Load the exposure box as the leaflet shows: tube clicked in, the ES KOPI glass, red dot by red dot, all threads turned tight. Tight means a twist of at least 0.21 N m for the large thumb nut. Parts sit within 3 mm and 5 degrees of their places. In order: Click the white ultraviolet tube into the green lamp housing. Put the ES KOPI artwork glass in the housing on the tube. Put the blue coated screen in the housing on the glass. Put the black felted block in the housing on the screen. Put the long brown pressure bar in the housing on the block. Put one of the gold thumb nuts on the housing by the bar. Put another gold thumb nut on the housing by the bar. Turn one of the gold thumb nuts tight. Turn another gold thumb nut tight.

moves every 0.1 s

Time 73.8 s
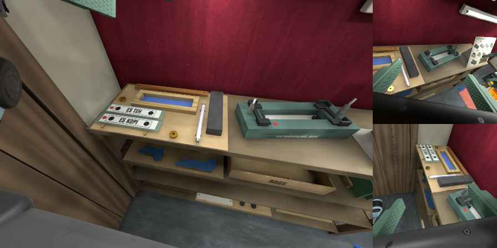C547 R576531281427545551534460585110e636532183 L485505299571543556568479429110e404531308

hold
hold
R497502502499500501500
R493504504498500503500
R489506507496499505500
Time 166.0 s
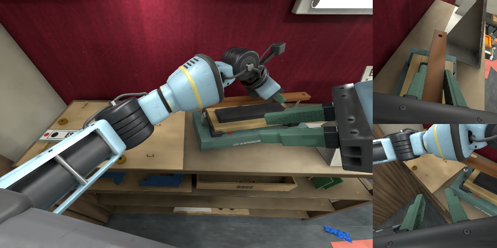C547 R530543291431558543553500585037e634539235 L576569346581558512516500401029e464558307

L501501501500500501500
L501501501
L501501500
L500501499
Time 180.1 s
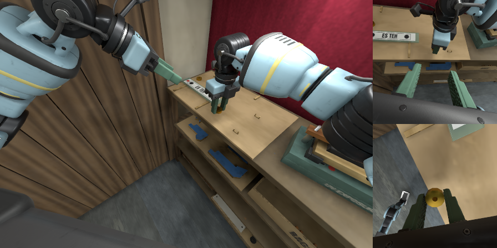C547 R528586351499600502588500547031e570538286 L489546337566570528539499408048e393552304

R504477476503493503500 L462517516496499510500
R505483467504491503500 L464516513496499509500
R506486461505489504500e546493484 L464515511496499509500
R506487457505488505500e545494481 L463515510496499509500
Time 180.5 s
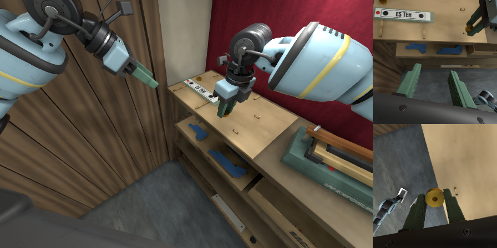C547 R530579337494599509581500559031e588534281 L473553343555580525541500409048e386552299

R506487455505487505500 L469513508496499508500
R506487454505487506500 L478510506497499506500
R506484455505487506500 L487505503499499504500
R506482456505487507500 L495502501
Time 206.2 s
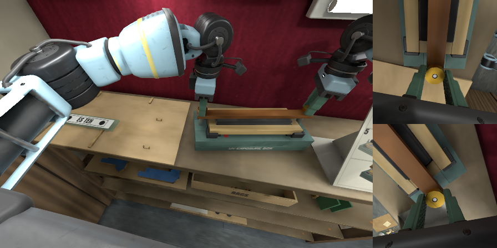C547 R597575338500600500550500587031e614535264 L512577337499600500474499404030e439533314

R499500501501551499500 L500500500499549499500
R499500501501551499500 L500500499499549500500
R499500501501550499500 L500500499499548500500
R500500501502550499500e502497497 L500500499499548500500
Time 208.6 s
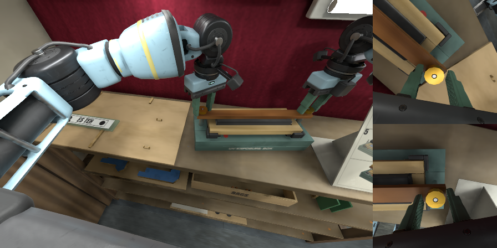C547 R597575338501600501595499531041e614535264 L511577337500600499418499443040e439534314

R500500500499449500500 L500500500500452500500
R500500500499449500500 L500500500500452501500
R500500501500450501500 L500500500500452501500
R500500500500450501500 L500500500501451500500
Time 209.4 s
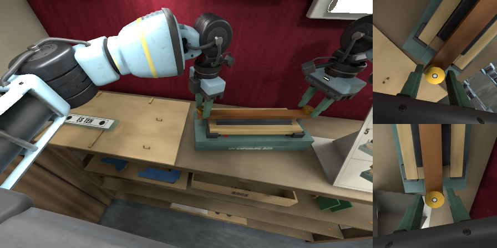C547 R597575338501600501482499598041e615536264 L511577337500600499540499408040e439533314

R500500500499450500500e499496501 L500500500500452501500
R500501500499450500500 L500500500501452500500
R500500500500449500500 L500500501501451500500
R500500500499453500500 L500500500500455500500
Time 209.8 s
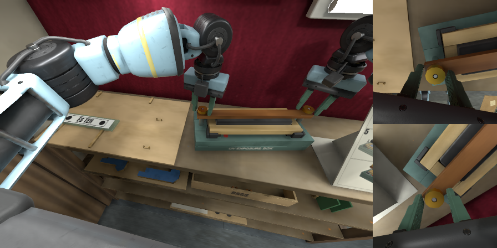C547 R597575338501600501414500551041e615535264 L511577337500600499594500466040e439532314

R500500500499471500500 L501500500500472500500
R500500500500490500500 L500500500500490500500
hold
R500500500500500500500
hold
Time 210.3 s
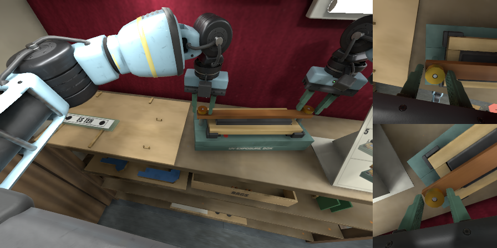C547 R597575338501600501407500536041e614535264 L512577337500600499598500482040e439532314

R500500500500500500479 L500500500500500500480
R500500500500501500500 L500500500500501500500
R500500500500505500500 L500500500500505500500
R499500500500521500500 L500500500500520500500
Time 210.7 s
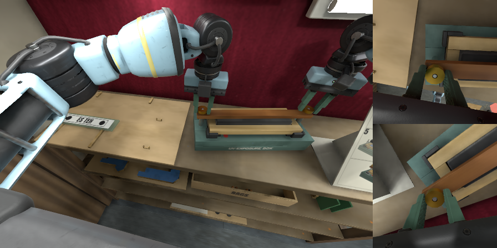C547 R597575338501600501408500539030e614535264 L512577337500600499598500479031e439532314

R499500500500539500500 L500500500500537500500
R499500500501548500500 L500500500500546500500e501499500
R499500500501550500500 L500500500500548500500
R499500500501550500500 L500500500499548500500
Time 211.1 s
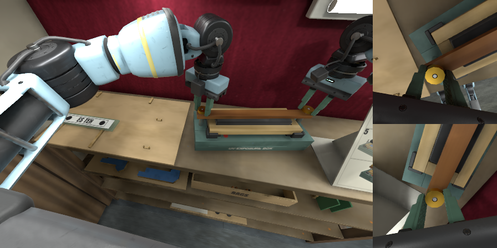C547 R597575338501600500451500587030e614535264 L512577337499600499567500426031e439532314

R499500500501550500500 L500500500499548500500
R499500500501550500500 L500500500499548499500
R499500500501550500500e501498498 L500500500499548499500
R499500501501550500500 L500500500499549499500
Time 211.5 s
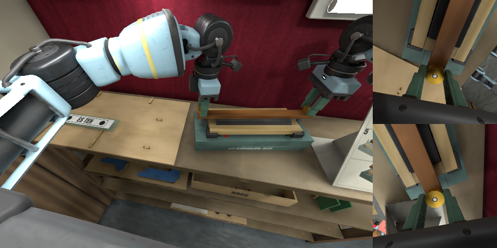C547 R597575338501600500524500597030e614535264 L511577337499600499501499400031e439533314

R499500501501551500500 L500500500499549499500
R499500501501551500500 L500500499499548500500
R499500501501550500500 L500500499499548500500
R499500501502550499500 L500500499499548500500
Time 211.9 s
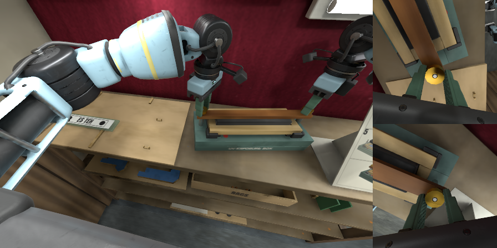C547 R597575338500600499584500554030e614536264 L511578337500600499434499425031e439534314

R499500501502550499500 L500500499499548500500
R499500501501550499500 L500500499499549500500
R500500501501550500500e500497501 L500500499499549500500
R500501501501550500500 L500500499499548500500
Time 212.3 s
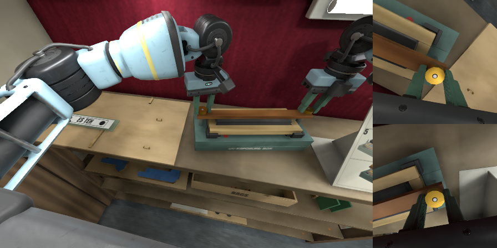C547 R597575338500600500598500481030e614535264 L512577337500600500401500489031e439535314

R500501501501550499500 L500500499499548500500
R500501501501550499500 L500500499499548500500
R500501501501551500500 L499500499499548500500
R500500500500551500500 L499500499499548500500
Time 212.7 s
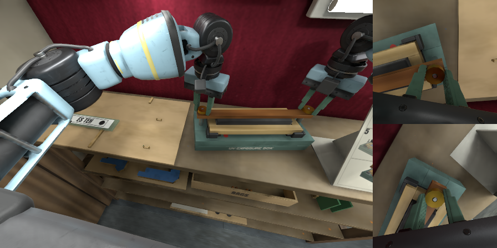C547 R597575338501600501558500419030e615535264 L512577337500600500418500557031e439535314

R500500500500547500510 L499500499499545500510
R500500501500530500500 L499500499499530500500
R499500501500509500500 L499500500499509500500
R500500500500482500500 L500500500500482500500e501495500
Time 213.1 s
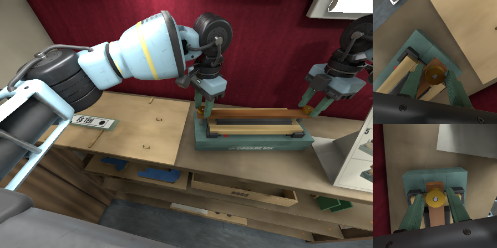C547 R597575338500600500517500402040e614535264 L511577337500600499450501587041e439536314

R500500500500460500500 L500500500500462501500
R501500500500451500500 L500500500500453501500
R500501500500449500500 L500500500500451500500
R500500500500450500500 L500500500500452500500
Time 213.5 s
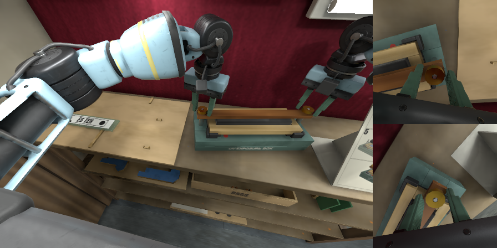C547 R597575338501600501575500434040e614536264 L511577337499600499408500539041e439535314

R500500500499450500500 L500500500501452500500
R500500500499449500500 L500500500501452500500
R500500500500449500500 L500500500500452500500
R500500500500450500500 L500500500500451500500
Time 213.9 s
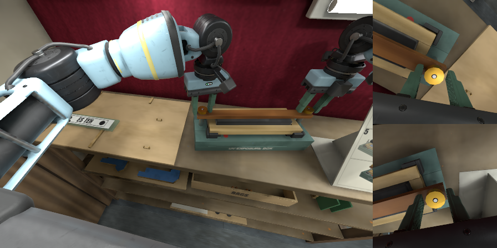C547 R597575338501600501600499504040e614536264 L511577337500600499405499468041e439535314

R500500500499450500500e500496499 L500500500500451501500
R500500500499450500500 L500500500500452501500
R500499500500450500500 L500500500500452500500
R500500499499449501500 L500499500501452500500e500495500
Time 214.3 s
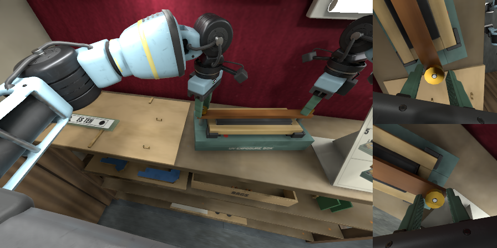C547 R597575338501600501570499571040e614535264 L511577337499600499451498413041e439534314

R500500500499449500500 L500500500501452500500
R500500500500450500500 L500500500500452500500
R500500500500450500500 L500500500500452500500
R500500500499450500500 L500500500500452501500
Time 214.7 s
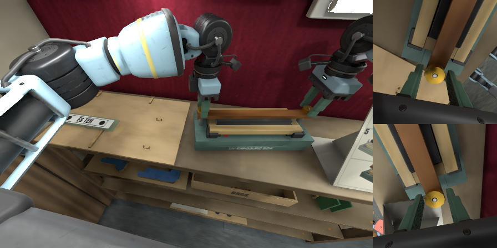C547 R597575338501600501511499599040e615535263 L511577337500600499513499401041e439533314

R500500500499450500500 L500500500500452501500
R500501500499449500500 L500500500501451500500
R500500500499449500500 L500500500501451500500
R500500500499450500500 L500500500500452500500
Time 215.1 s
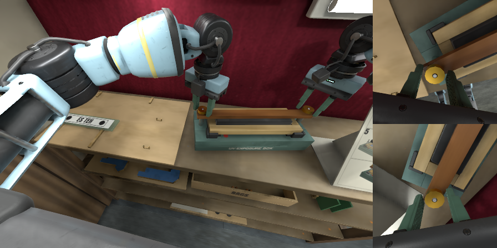C547 R597575338501600500432500573040e614535264 L511577337500600499581500442041e439532314

R500500500500453500500 L500500500500455500500e501495500
R500500500500471500500 L500500500500472500500
R500499500500490500500 L500500500500490500500
hold
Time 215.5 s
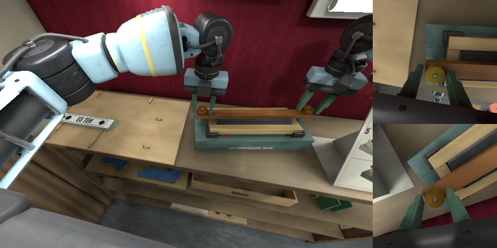C547 R597575338501600501407501536040e614535264 L511577337500600499598500482041e439531313

hold
R500500500500501500480 L500500500500501500479
R500500500500504500500 L500500500500505500500
R500500500500521500500e500497499 L500500500500521500500
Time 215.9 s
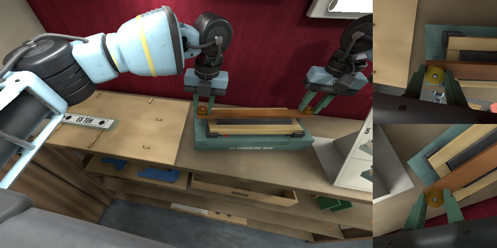C547 R597575337501600501408501538029e614535264 L512577337500600499598500479031e439531313

R499500500500539500500 L500500500500538500500
R499500500501548500500 L500500500500546500500
R499500500501550500500 L500500500500548500500
R499500500501550500500 L500500500500548500500
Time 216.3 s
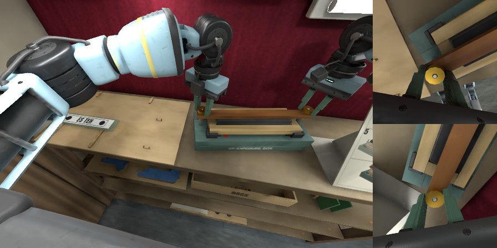C547 R597575338501600500451500587029e614535264 L511577337500600499566500425031e439532314

R499500500501550500500 L500500500499548500500
R499500500501550500500 L500500500499548500500
R499500501501550500500 L500500500499548499500
R499500501501551499500 L500500500499548499500
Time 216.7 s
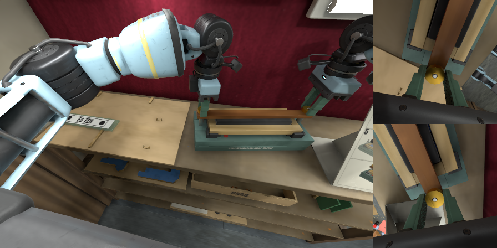C547 R597575338500600500524500597029e614536264 L511577337499600499500499400031e439533314

R499500501502551499500e502497497 L500500500499548500500
R499500500502550499500 L500500499499548500500
R499500500501550499500 L500500499499549500500
R499500501501550499500 L500500499499549500500
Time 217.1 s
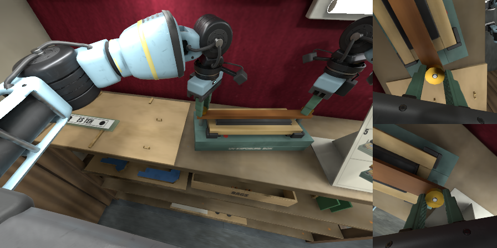C547 R597576338500600500584500554029e614535264 L511578337500600500433500426031e439534314

R499500501501550499500 L500500499499548500500
R500500501501550499500 L500500499499548500500
R500500501501550499500 L500500499498548500500
R500500501501550498500 L500500499498548500500
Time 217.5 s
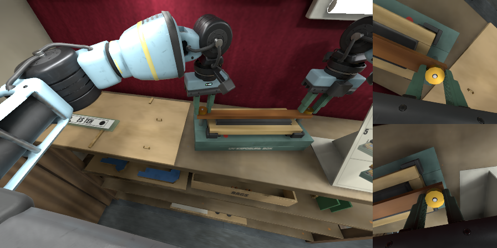C547 R597576338499600500598501481029e614536264 L512578337500600499401500489031e439535314

R500500501501550498500 L500500499499548500500
R500500501501551498500 L500500499499549500500
R500500500501551499500e501497499 L500500499499549500500
R500500500501550499500 L499500499499548500500
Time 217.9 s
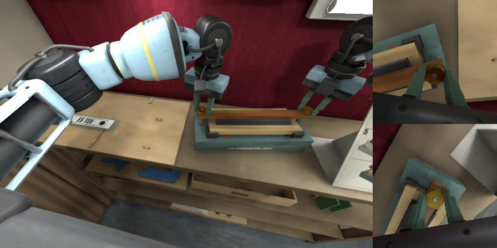C547 R597576338500600500558500419029e615536264 L512578337500600499419500558031e439536314

R500500501500547499511 L499500499499545500510
R500500501500530499500 L499500499499529500509
R500500500501509499500 L499500500499508500500
R500500499500482500500 L500500500500483500500
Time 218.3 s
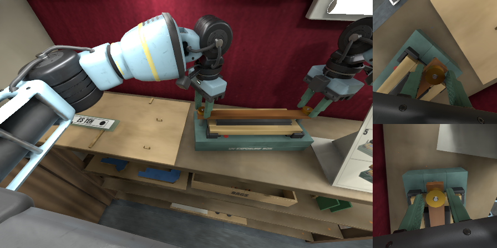C547 R597576338501600501517500402040e614536264 L512578337499600499450501587040e440536314

R500500500500460500500 L501500500500462500500
R500500500500451500500 L500500500500453500500
R500500500499450500500 L500500500500452500500
R500500500499450500500 L500500500500452501500
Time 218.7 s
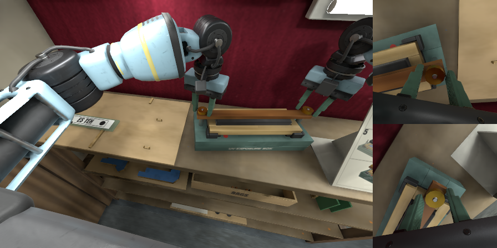C547 R597576338501600500575500433040e614536264 L512578337500600499408500540040e439536314

R500500500500449500500 L500500500500451501500e501497500
R500500500500449500500e501498499 L500500500501451500500
R500500500499450500500 L500500500501452500500
R500499500499450500500 L500499501500452500500
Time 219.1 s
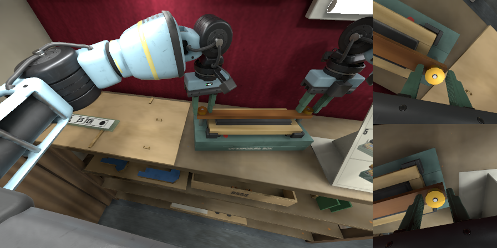C547 R597576338501600501600499503040e614536264 L512578337500600499405499468040e439535314

R500502500499450500500 L500501500500452500500
R500500500500449501500 L500500500500452500500
R500500500500449501500 L499500500500452501500
R500500500499450500500 L500500500500451501500
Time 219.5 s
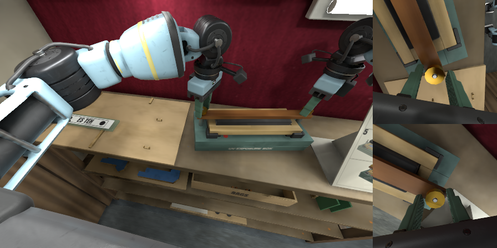C547 R597576338500600501570499572040e615536264 L511578337500600498450498413040e439535314

R500500500499450500500 L500500500501451500500
R500500500500450500500 L500500500501452500500
R500500500500450500500 L500500500500452500500e500495500
R500500500499449500500 L500500500500452500500
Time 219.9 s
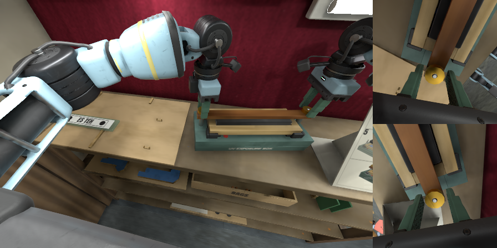C547 R597576338501600501501499600040e615536264 L512578337500600499521499402040e439533314

R500499500499449500500e500496499 L500499500500452500500
R500499500500450500500 L500499500500452501500
R500500500499450500500 L500500500500452501500
R500501500499450500500 L500500500501452500500
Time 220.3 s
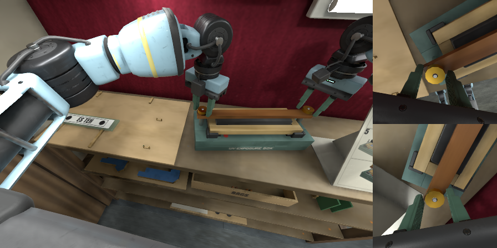C547 R597575338501600501432500573040e614535264 L512577337499600499581500441040e439532314

R500500500499453500500 L500500500501455500500
R500500500500470500500 L500500500500472500500
L500500500500490500500
hold
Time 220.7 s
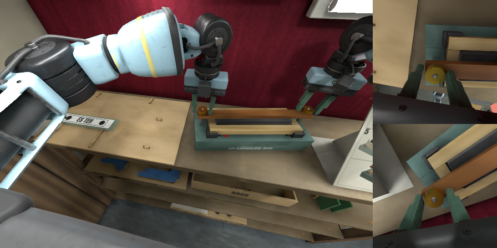C547 R597575338501600501407500536040e615535264 L512577337500600499598500481040e439531313

hold
R500500500499501500480 L500500500499501500480
R500500500500504500500 L500500500499504500500
R500500500500521500500 L500501500500520500500
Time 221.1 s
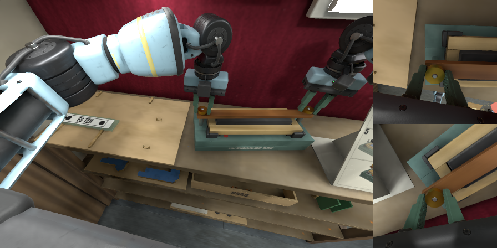C547 R597575338501600500407501537030e614535264 L512577337500600499598500480031e439532313

R499500500501539500500 L500501500500538500500
R499500500501548500500 L500501500500546500500
R499500500501550500500 L500501500500548500500
R499500500501550500500 L500501500500548500500
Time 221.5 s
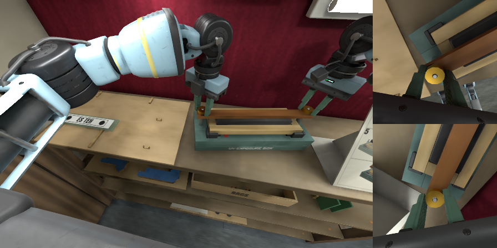C547 R597575338501600500451500587029e614536264 L511577337499600499566500425031e439533314

R499500500501550500500 L500501500500548499500
R499500500501550500500e501498499 L500501500500548499500
R499500500501551500500 L500501500499548500500
R499500501501551500500 L500501500499548500500
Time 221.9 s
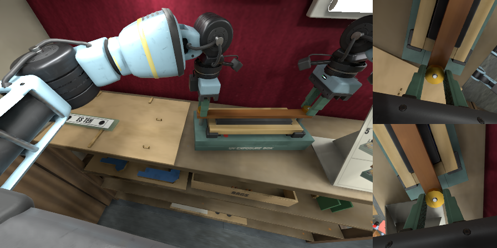C547 R597575337500600500524500597029e614535264 L512577337499600499500499400031e439533314

R499500501501550499500 L500501500499548499500
R499500501501550499500 L500501499499548499500
R499500501502550499500 L500501499499548500500
R499500501502550499500 L500501499499548500500e501499500
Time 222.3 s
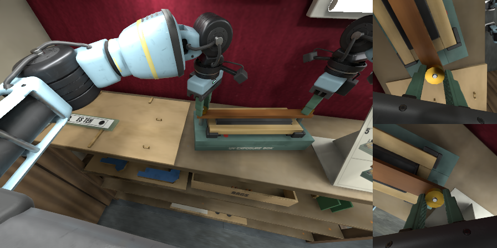C547 R597575337500600500584500554029e614535264 L512577337500600500433500425031e439534314

R499500501501550499500 L500501499499549500500
R499500501501550499500 L500501499499549500500
R499500501501550499500e500497500 L500501499499548500500
R500500501501551499500 L500501499499548500500
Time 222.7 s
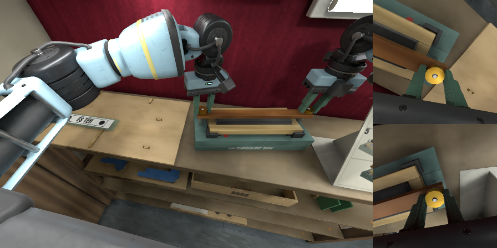C547 R597575337500600500598500482029e614535264 L512577337500600500401500489031e439534314

R500500501501551498500 L500501499499548500500
R500500501501550498500 L500501499499548500500
R500500501501550499500 L499501499499548500500
R500500501501550499500 L499501499499548500500
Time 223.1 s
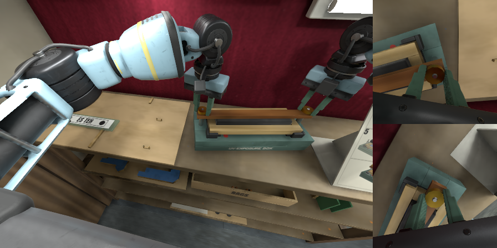C547 R597576338500600500558500419029e615536264 L512577337500600500418500558031e439535314

R500500501501547499511 L499501499499545500510
R500500501500531499500 L499501499499529501509
R500500500500509499500 L500501500499509501500
R500500500500482499500 L500499500499483500500
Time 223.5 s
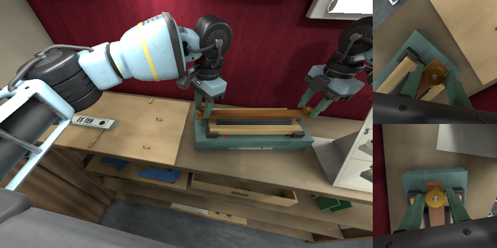C547 R596576338501600500517500402040e614536264 L512578337499600499450500587040e440535314

R501500500500460500500 L500499500500462500500
R500500500500451500500 L500500500500453500500
R500500500500450500500 L500500500500451500500
R500500500499449500500 L500500500500451500500
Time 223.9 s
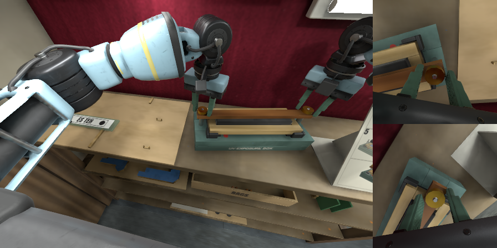C547 R597576338501600501575500433040e615536264 L511578337500600499408500539040e439535314

R500500500499449500500e500496499 L500500500501452501500
R499500500499450500500 L500500500500452501500
R500499500500450500500 L500500500500452500500
R500501500499449501500 L500500500500452500500e499497500
